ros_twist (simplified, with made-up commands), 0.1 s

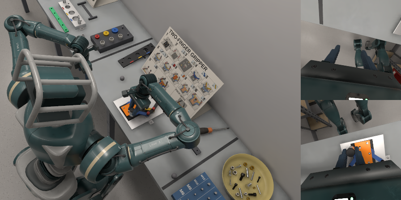R 346 -92 897, -29 7 -95, 26 96 0, 24. L 326 226 906, 0 0 -100, -26 -97 0, 65. Base. Camera -166 -463 1995, 47 27 -84, 65 -75 13

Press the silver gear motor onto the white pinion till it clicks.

right_twist: {linear: {x: 0.026, y: 0.081, z: -0.018}, angular: {x: 0.00, y: 0.00, z: 0.00}}
right_gripper: {position: 0.000}
left_twist: {linear: {x: 0.000, y: 0.000, z: 0.000}, angular: {x: 0.00, y: 0.00, z: 0.00}}
left_gripper: {position: 0.065}
cmd_vel: {linear: {x: 0.000, y: 0.000}, angular: {z: 0.00}}
